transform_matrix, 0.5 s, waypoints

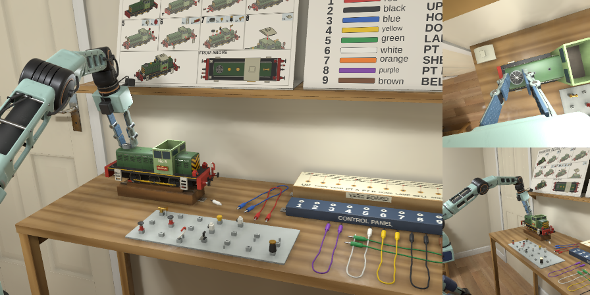R 764 150 979, 33 2 -94, 0 -100 -2, 34. Base. Camera -380 -660 1376, 88 37 -31, 38 -93 -5
matrix: 0.943 0.001 0.332 0.764 -0.005 -1.000 0.017 0.150 0.332 -0.018 -0.943 0.979; gripper: 0.034
base: 0.000 0.000 0.000

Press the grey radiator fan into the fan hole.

matrix: 0.943 0.001 0.333 0.764 -0.005 -1.000 0.017 0.150 0.333 -0.018 -0.943 0.966; gripper: 0.000
